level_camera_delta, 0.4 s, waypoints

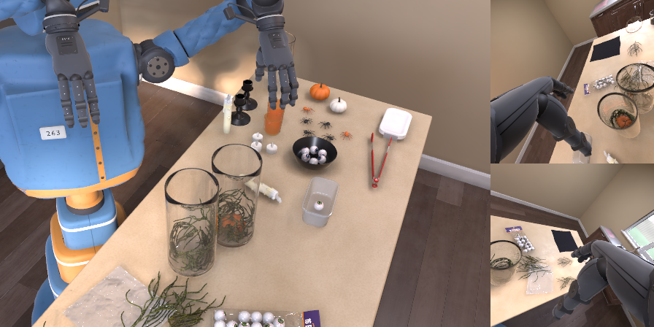R -277 589 849, 0 100 0, 36 0 -93, 96, tips 17 -13 122, 29 106 124, 6 107 125, -18 107 121. L 100 647 1027, 0 100 0, -36 0 93, 96, tips 17 13 122, 29 -106 123, 6 -107 125, -18 -107 121. Camera 1087, 5 65 76, 100 -7 0

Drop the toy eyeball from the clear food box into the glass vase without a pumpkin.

R500508500 L500508499
